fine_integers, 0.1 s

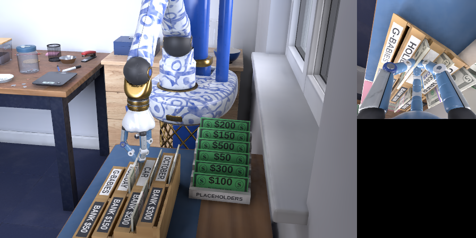R 534 26 106, 5 0 -100, -16 99 0, 1, tips 0 -11 147, 5 5 146, -5 5 146. Base. Camera 1454 405 650, -88 -25 -39, -28 96 1
53390,2624,10560,-2408,30860,7,111,0,-1111,14650,518,505,14577,-540,493,14550,0,0,0

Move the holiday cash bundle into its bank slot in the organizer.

53742,2523,14035,-2411,30864,19,2259,0,1221,13200,-2053,-1162,12294,1940,-1199,12459,-1,-1,0
